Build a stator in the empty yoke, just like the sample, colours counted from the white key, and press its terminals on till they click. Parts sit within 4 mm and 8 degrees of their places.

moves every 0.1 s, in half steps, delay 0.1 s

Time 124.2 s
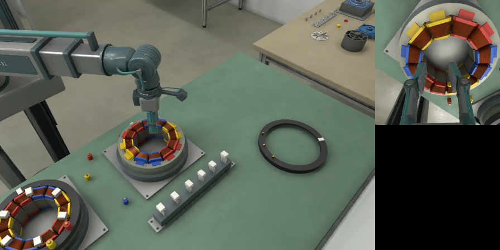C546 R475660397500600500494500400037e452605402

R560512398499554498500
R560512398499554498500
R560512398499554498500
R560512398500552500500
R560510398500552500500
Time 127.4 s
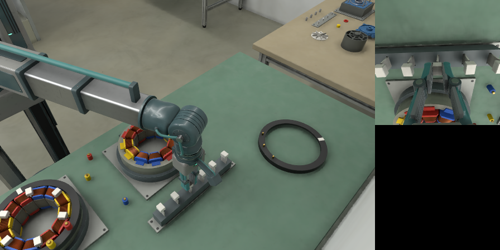C546 R500671356500600500428500431015e477614366

hold
R500488500
R500468500
R498436501
R496402502
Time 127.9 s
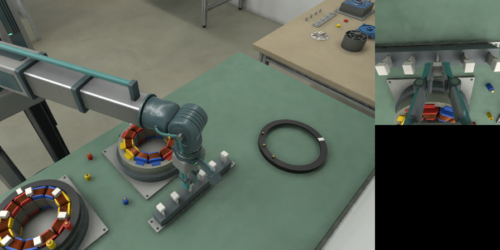C546 R500668356500600500428500431015e477612366

R486380516500506500500
R469376536500512500500
R446398561500520500500
R425432586500526500500
R411468599501532502500
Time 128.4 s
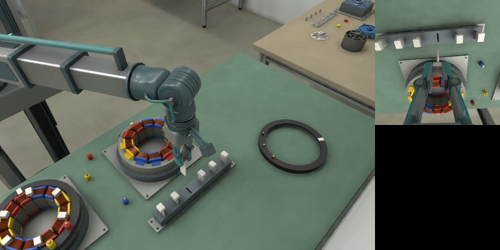C546 R493645363500600500422500438015e470592373

R407498604501532502500
R421520587501528502500
R447536559500518500500
R472538530500510500500
R490526512
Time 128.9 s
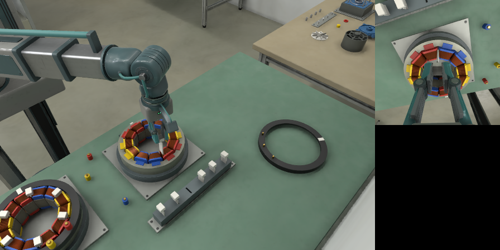C546 R479647378500600500413500451015e457593387

R497512504
hold
hold
hold
R501512502
R501522502
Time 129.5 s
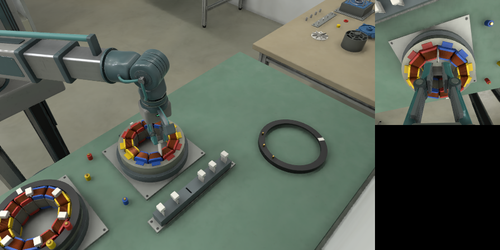C546 R479650379500600500412500452015e456596388

R501532502
R501536502
R500540500
R500542500
R499544498
